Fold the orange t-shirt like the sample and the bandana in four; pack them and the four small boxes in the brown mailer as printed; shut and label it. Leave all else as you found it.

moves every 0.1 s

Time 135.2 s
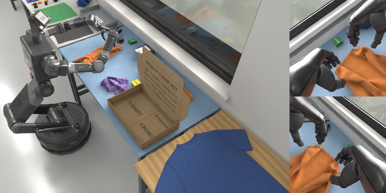C547 R438828711484597516543492590043t515518624i521576625m504576625r488576622l472578609e409813614 L417828733514598484407508464044t515483624i521424625m504424626r487424622l472422609e312806739

Le495474510
Le496474508
Le497475506
hold
hold
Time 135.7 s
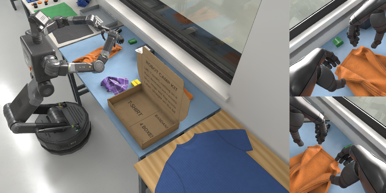C547 R438827711484597516543492590043t515518624i521576625m504576625r488576622l472578609e409813614 L417828733514598484407508464044t515483624i521424625m504424626r487424622l472422609e309794743

hold
hold
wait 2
Re507492493
Re513484488
Re513481487
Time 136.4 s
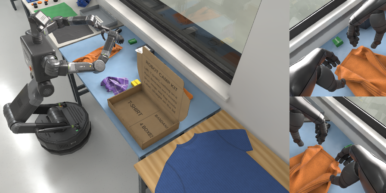C547 R438828711484597516543492590043t515518624i521576625m504576625r488576622l472578609e412809611 L417828733514598484407508464044t515483624i521424625m504424626r487424622l472422609e310794743

R500498498501500500500e511481489
Re510479490
R499499499e509478492
Re508478493
Re507478494
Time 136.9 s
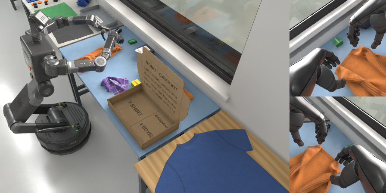C547 R438828711484597517543492590043t515518624i521576625m504576625r488576622l472578609e417798606 L417828733514598484407508464044t515483624i521424625m504424626r487424622l472422609e309794743

Re506477496
Re504479497
hold
hold
hold
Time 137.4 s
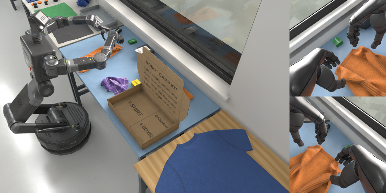C547 R438828711484597517543492590043t515518624i521576625m504576625r488576622l472578609e419790604 L417828733514598484407508464044t515483624i521424625m504424626r487424622l472422609e309794743

hold
R505506507498500501500 L507505502500500502500
R509513514496501502500 L514512504499500504500
R511517518495501502500 L517515505498499505500
R510516517495500502500 L516515505498499505500e522500488
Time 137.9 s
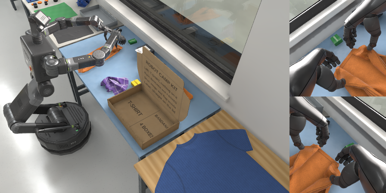C547 R442834717481598511544498590043t515518624i521576625m504576625r488576622l472578609e415791613 L423834735508598482407501464044t515483624i521424625m504424626r487424622l472422609e316795740

R505514510 L510513503e515500492
R502512503 L503512501
R501513499 L500513499
R501512499 L501513499
R500510499 L501510500
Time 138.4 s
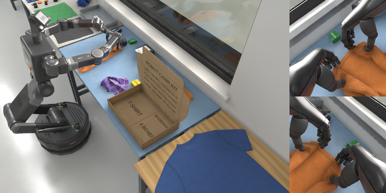C547 R444841719480598510544500590043t515518624i521576625m504576625r488576622l472578609e411794621 L425841736507598481407500464044t515483624i521424625m504424626r487424622l472422609e319797738

R499507499 L500507500
R499506499 L499505499
R499505499 L499505499
L499503499
hold
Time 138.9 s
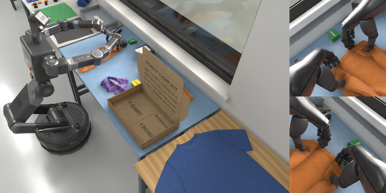C547 R443843719481598510544500590043t515518624i521576625m504576625r488576622l472578609e410795621 L425843736507598482407500464044t515483624i521424625m504424625r487424622l472422609e319798738

hold
hold
Rt500502500i500499500r500496500l501496500 Lt500497500i500501500m500501500r500504500l500504500
Rt501508499i500496499m500498500r500495500l501495500 Lt500491499i500505499m500503499r500506500l500506500
Rt501514498i500493499m500497500r500495500 Lt501485498i500508499m500505499
Rt501514498i500493499m500496500l500497500 Lt501484497i500508499m500505499r500503500l500503500
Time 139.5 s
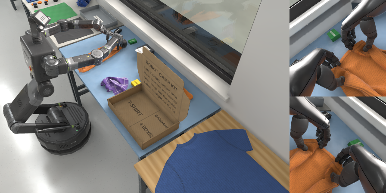C547 R443843719481598510544500590030t516527623i521571625m504574625r488571622l473573609e410795621 L425843736507598482407500464030t516473623i521430625m504427625r487429622l472427609e320799738

Rt501516497i500491499m500495499r500497500l500497500 Lt501484496i500508499m500506499r500503500l500503500
Rt500509498m500495499r500496500l500496500 Lt500492498r500504500l500504500
Rm500495500r500495500l500495500 Lt499497500m500504500r500504500l500505500
Rt499499501r500496500l500495500 Lt499502502r500504500l500504500
Rt499496502i500501501r500497500 Lt499504502i500499501r500503500l500503500
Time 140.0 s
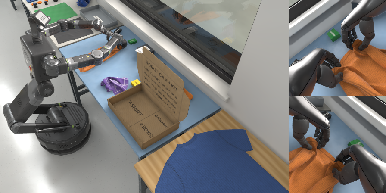C547 R443844719481598510544500590015t516536622i521563624m504568624r488565622l473567609e410796621 L425844736507598482407500464015t516464622i521436624m504433624r487435622l472433610e319799738

Rt499496502r500498500l500498500 Lt499505502r500503500
Rt499495501i500502501r499500500l500501500 Lt499506502i500498501m500500501r501500500l501500500
Rt499493502i500502501m500499501r500503500l500503500 Lt499507502m500501501r500497500l501497500
Lt499502501i500500501m500499500r500501500l500501500
Rt499497501i500499500r501500500l500499500 Lt500496499i500503499m500501499r500503500l500503500
Rt500502500r500496500l500496500 Lt500489497i500507498m500503499
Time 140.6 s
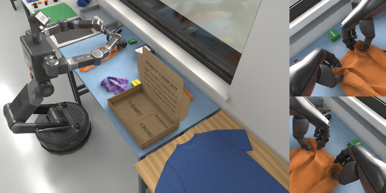C547 R443843719481598510544500590021t516530624i521565625m504567625r488566622l473567609e410795621 L425843736507598482407500464016t516466623i521436625m504433624r488437622l472435610e319799738

Rt500510497i500494498m500498499r500495500l500495500 Lt500488496i500507498
Rt501516496i499492498m500496499 Lt500491497
Rt501516495i499492498m500496499r500498500 Lt500492497i500504499m500503499r500501500l500501500
Rt502518493i500491497m500494498l500499500 Lt501488496i499507498m500504499
Rt502518492i500490497m500493498r500498500l500498500 Lt501485494i499509497m500505499r500502500
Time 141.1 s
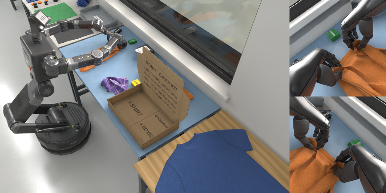C547 R443844719481598510544500590003t517542621i521559624m504563624r488561622l472563609e410796621 L425844736507598482407500464004t516458621i521440624m504437624r488438622l473437609e319799738

Rr500498500 Lt502480491i499512496m500506498l500501500
Rt502518491i499488496m500494498r500498500l500498500 Lt503480490m500507498r500502500l500502500
Rt502521490i499486495m500493498r500498500l500498500 Lt503479490i500514495r500502500
Rr500498500 Lm501507498r500503500l500502500
Rt502522489i499485494m500493498r500498500 Lt503478489i499515495m501507498
Ri499484494m500493498r500498500l500498500 Lm501508498l500502500
Rt502522489r500498500 Li499516494r500502499
Rm500493498 Lt503477489m500508497r500502499l500502500
Ri500483494m501493498r500498500 Lt503477488i499517494m500508497r500502500
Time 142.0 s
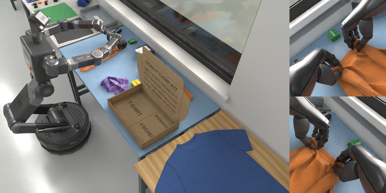C547 R443844719481598510544500590001t516543621i520559625m504560624r488557622l472558609e410796621 L425844736507598482407500464002t517457621i522440625m504439625r487442622l472441609e319799738

Rt503523488m501492497l500499500 Lr500502500
Lt502476488m500509497
Rt503524488i500483493 Lt503476488l500501500
Rr500499500 Lr500502500
Ri500482493 Lt503475487i500518493m501509496l500501500
Rm500492497l500499500
Rr500499499
Rt503525487
Li497518493
R498496497r500499500 L499497498501500500500
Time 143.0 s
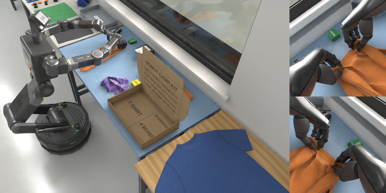C547 R443844719481598510544500590001t516543622i519559625m504559624r487555621l472556609e410796621 L425844736507598482407500464002t517457622i522440625m504439625r487444622l472443609e319799738

R497492496m500492497 L498492497
R496486495501500499500 L496486495501500499500r500501499l500501500
R494482494502500498500i501481493e509491487 L494482494502500498500
R493480492503500497500 L492480492503500497500
R491480491503500497500m501492497r500499500l500499500 L491480490503500497500
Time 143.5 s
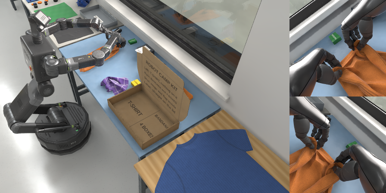C547 R441837717483598512544496590000t517543622i521559626m504559624r487554622l472556609e414792614 L423837734510598485407504464002t516457622i520440625m504439625r487445621l472444609e316796740

R489481488503500497500t502525487 L489481489503500497500
R488483487504500497500 L488483487503500497500
R487486487504500497500i498481492m500491497 L488485487503500497500m500510496
R487488487503500497500 L488487487503500497500
R489490489502500498500t502526487m500491496r500499500 L490490489502500497500e492496504
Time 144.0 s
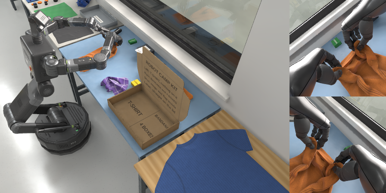C547 R435829711490598518543488589000t517543622i521559626m504558625r487553622l472555609e420790602 L417829728516598491407512464001t516457622i520440625m504440625r487445621l472444609e310794743

R492493492501500499500l500499500 L492494492502500498500r500501500
R495496496501500499500 L495497495
Rt502526486r500499500 L498499498
Ri498480492
hold
